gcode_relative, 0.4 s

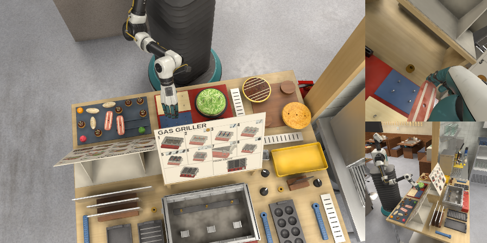R 474 -443 106, 3 -1 -100, 87 -50 3, 96, tips 15 -13 123, 21 106 124, 4 105 125, -13 101 122, -27 97 106. Base. Camera 1029 -799 1538, -30 22 -93, 63 78 -2

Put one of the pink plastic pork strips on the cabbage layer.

G91 G1 X37.6 Y83.8 Z5.8 A0.0 B0.0 C0.0 S88.4
